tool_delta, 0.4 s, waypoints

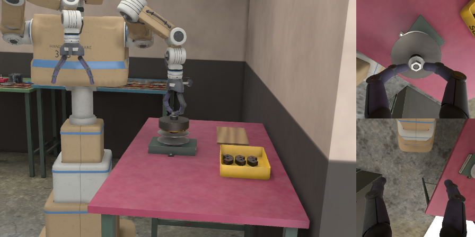R -406 233 1557, 0 100 0, 100 0 9, 126, tips 0 -74 146, 0 74 147. L -6 360 1573, 0 100 0, 63 0 -78, 28, tips 0 23 130, 0 -22 131. Base. Camera 513, 1 23 97, 100 -3 0

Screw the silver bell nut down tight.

R500500500 L499500500500500396490t500495500i500505500 B500500500
